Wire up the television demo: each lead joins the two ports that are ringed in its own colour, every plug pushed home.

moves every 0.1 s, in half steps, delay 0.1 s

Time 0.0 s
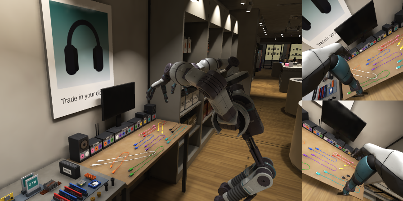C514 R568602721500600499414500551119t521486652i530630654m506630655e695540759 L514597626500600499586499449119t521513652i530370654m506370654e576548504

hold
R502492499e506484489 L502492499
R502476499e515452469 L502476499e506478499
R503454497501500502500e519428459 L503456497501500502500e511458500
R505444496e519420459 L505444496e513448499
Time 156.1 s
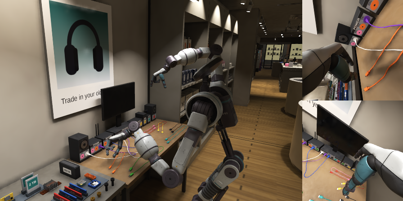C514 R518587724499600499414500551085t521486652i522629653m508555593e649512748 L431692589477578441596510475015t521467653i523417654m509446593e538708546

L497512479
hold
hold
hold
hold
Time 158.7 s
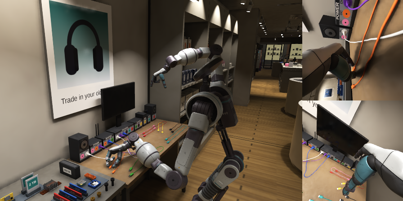C514 R518587724499600499414500551085t521486652i522629653m508555593e649512748 L431711588477565427597510479009t518462653i523421655m509445593e544710544

Lt503495500i500505500
Lt504494500i501505500
Lt504495500i501506500
Lt504494500i501506500
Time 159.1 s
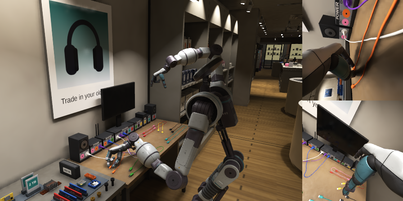C514 R518587724499600499414500551085t521486652i522629653m508555593e649512748 L431712588477565427597510479002t518458653i524427655m509445593e544710544

Lt503497499i500504499
Lt504490497i502509496m500500497
Lt505485495i503515494m500501496
Lt504483494i503517493
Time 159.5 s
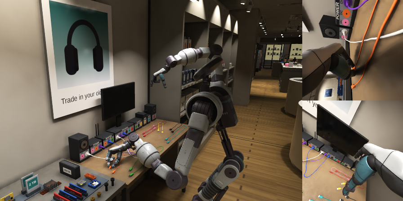C514 R518587724499600499414500551085t521486652i522629653m508555593e649512748 L430711588477565427597511479000t519456653i524428655m509445591e544710544

Lt504485495i503518494m500500496
Li503517494m500500496
Lm500500496
Lm500500496
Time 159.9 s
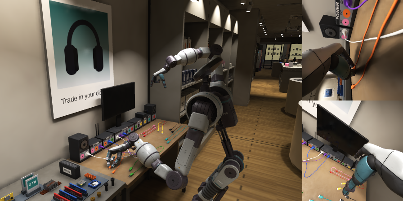C514 R518587724499600499414500551085t521486652i522629653m508555593e649512748 L430711588477565428597511479000t519455652i524429655m509446587e544710544

hold
Lm500500496
L500504500
L501486502502502499500m500500497
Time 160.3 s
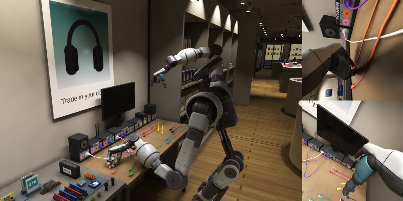C514 R518587724499600499414500551085t521486652i522629653m508555593e649512748 L430711588477565428597511479000t519455652i524429655m509446583e545710544

L501462506502506499500
L502438520500520500500t503487496i502515494m500499498
L502432536500534500500t503492498i501510496e478478466
L504442546500544500500t503493498i501509497m500498499e482474453
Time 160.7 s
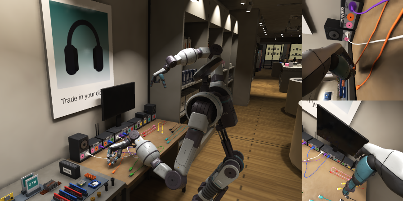C514 R518587724500600499414500551085t521486652i522629653m508555593e649512748 L430702591470565431594511469000t519455653i525430655m509445579e541707540

L503456552500550500500t503491498i501510497m500499499
L502470555500554500500t503489497i502512496
L502478555500556500500t503487496i502513495
L502486555500556500500t503485496i502515495
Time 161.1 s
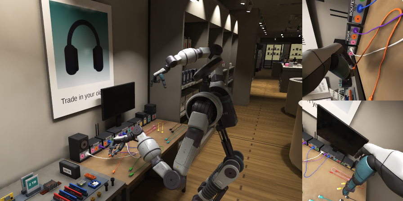C514 R518587724499600499414500551085t521486652i522629653m508555593e649512748 L430694602450565443580510441000t519456653i525430655m509444578e539703532

L502490555503556501500t503483495i502516494
L500496556503556501500
L498498557502556499500t504484495
L496500556500556500500
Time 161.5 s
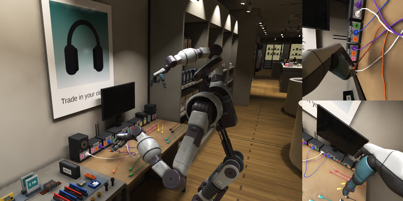C514 R518587724499600499414500551085t521486652i522629653m508555593e649512748 L430692614431565467551510414000t518456653i524430655m509444578e537693519

L496502556502556499500
L495504559502556499500
L493506560502556499500
L489508560502556499500
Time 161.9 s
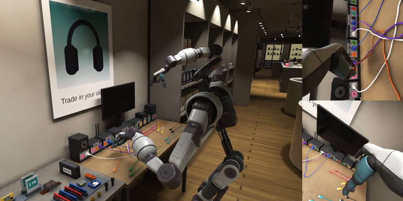C514 R518587724500600499414500551085t521486652i522629653m508555593e649512748 L429693628424565496514509401000t518456653i524430655m509444578e527678508

L487508556502552499500
L481510551502548499500e430416504
L477514548501544497500e438442520
L473516548501538497500e447472536
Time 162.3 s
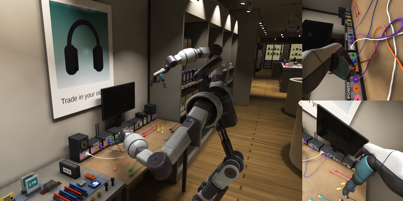C514 R518587724500600500414500551085t521486652i522629653m508555593e649511748 L426695640428565523477509403000t518456653i524430655m509444578e512659505

L466520548502534499500e459508552
L461522548502528499500e469532562
L467522538502518499500
L475518524500508500500
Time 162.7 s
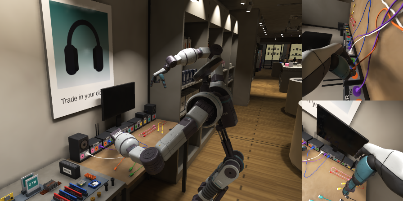C514 R518587724500600500414500551085t521486652i522629653m508555593e649512748 L419700652437566541453511412000t518456653i524430655m509444578e502661518

L485510511t504486496i502513496
Lt503491498i501508498
L499500498500500500500t503493498i501507498
hold
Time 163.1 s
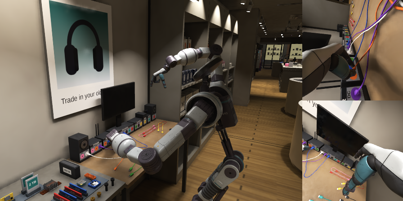C514 R518587724500600499414500551085t521486652i522629653m508555593e649512748 L416701654438565543452511413000t518456653i524429655m509444578e502663521

hold
hold
hold
hold
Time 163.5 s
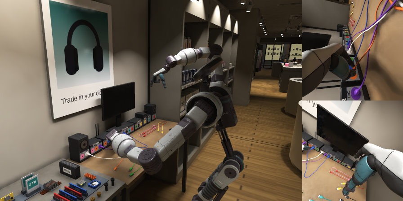C514 R518587724500600499414500551085t521486652i522629653m508555593e649512748 L416702654438566543451511413000t519457653i524430655m509444578e502663521

L501500497
hold
hold
hold
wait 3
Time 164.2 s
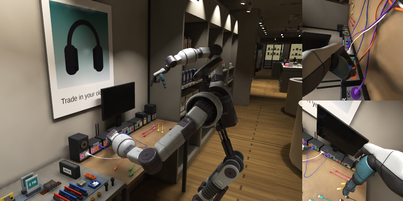C514 R518587724500600499414500551085t521486652i522629653m508555593e649512748 L416701654438566543451511413000t519457653i524430655m509444578e502663520

L497500499t503491497i502508497
L495500499500496500500
L492502498
L492502498500496500500t502491498
L494500501500496500500
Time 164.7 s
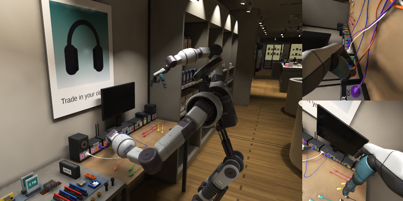C514 R518587724500600499414500551085t521486652i522629653m508555593e649512748 L414702654437566541454511412000t519456653i525430655m509444578e502663521

hold
L498500501
L496500498
L496500500
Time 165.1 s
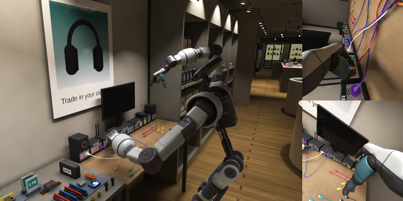C514 R518587724500600499414500551085t521486652i522629653m508555593e649512748 L414702654436566541455510412000t519456653i525430655m509444578e501663521

L498500504
L498500504
L496500500
hold
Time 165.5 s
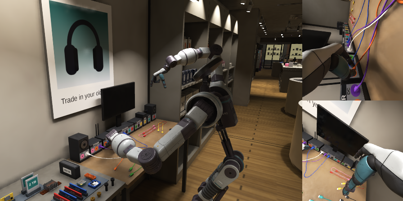C514 R518587724500600499414500551085t521486652i522629653m508555593e649512748 L413702654436566541454511412000t519456653i525430655m509444578e501663522

L498500504i501509497
L498500504t503490497i501510497
L494500501
Lt503487496i501512496
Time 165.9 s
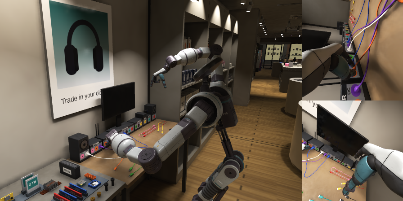C514 R518587724499600499414500551085t521486652i522629653m508555593e649512748 L413702654436566541454510412000t519456653i525430655m509444578e501663522

L496502505t503485496i502514495
L494502506t503483495i502516494
L491502505t503481494i502518493
L490502503500502500500t503480493i502519493
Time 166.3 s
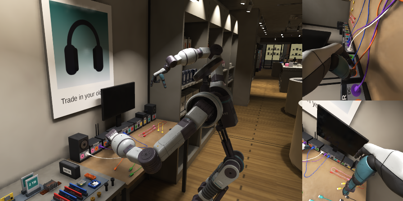C514 R518587724499600499414500551085t521486652i522629653m508555593e649512748 L413701654436566541454510412000t519456653i525430655m509444578e501663522

hold
hold
hold
hold
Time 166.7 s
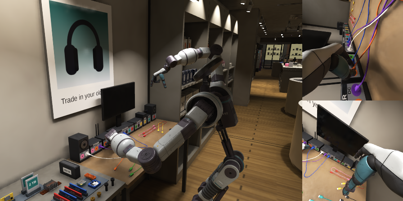C514 R518587724499600499414500551085t521486652i522629653m508555593e649512748 L412701654437566541454510412000t519456653i524430655m509444578e500663523

L493506504t504473490i505526489
L491508508500498500500t504471488i505528487
L486508508
L484506509501502502500t505471488
L483508510
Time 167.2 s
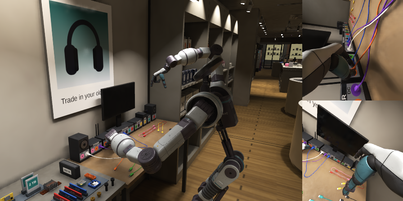C514 R518587724499600499414500551085t521486652i522629653m508555593e649512748 L412702655436566540455510412000t519455652i526431655m509444578e500663523

L479508512500504500500
hold
L490504506500498500500
L491504505
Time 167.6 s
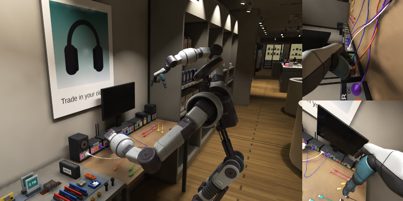C514 R518587723499600499414500551085t521486652i522629653m508555593e649512748 L411702655437566542453511413000t519454652i527430655m509444578e500664525

hold
hold
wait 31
L498502501
hold
